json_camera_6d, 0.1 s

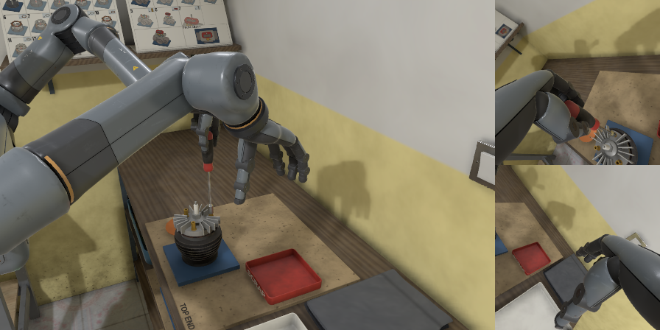R 29 30 681, 1 90 43, 68 -33 66, 96, tips 17 -13 122, 29 106 123, 6 107 125, -18 107 121. L -97 -52 1006, 2 91 42, -23 42 -88, 26, tips 16 -26 123, 25 -67 125, 6 -69 124, -13 -41 58. Base. Camera 738, -2 -90 -43
{"right": {"position": [0.029, 0.030, 0.681], "rotation": [-0.735, -0.285, 0.615, 0.678, -0.329, 0.658], "gripper": 0.096, "thumb": [0.017, -0.013, 0.122], "index": [0.029, 0.106, 0.123], "middle": [0.006, 0.107, 0.125], "ring": [-0.018, 0.107, 0.121]}, "left": {"position": [-0.097, -0.052, 1.006], "rotation": [0.972, 0.085, -0.220, -0.235, 0.415, -0.879], "gripper": 0.026, "thumb": [0.016, -0.026, 0.123], "index": [0.025, -0.067, 0.125], "middle": [0.006, -0.069, 0.124], "ring": [-0.013, -0.041, 0.058]}, "base": [0.000, 0.000, 0.000]}

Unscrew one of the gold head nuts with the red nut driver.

{"right": {"position": [0.028, 0.030, 0.681], "rotation": [-0.735, -0.286, 0.614, 0.677, -0.329, 0.658], "gripper": 0.096, "thumb": [0.017, -0.013, 0.122], "index": [0.029, 0.106, 0.124], "middle": [0.006, 0.107, 0.125], "ring": [-0.018, 0.107, 0.121]}, "left": {"position": [-0.097, -0.053, 1.005], "rotation": [0.981, -0.095, 0.170, 0.195, 0.420, -0.886], "gripper": 0.024, "thumb": [0.016, -0.026, 0.123], "index": [0.025, -0.067, 0.125], "middle": [0.006, -0.070, 0.125], "ring": [-0.013, -0.040, 0.060]}, "base": [0.000, 0.000, 0.000]}
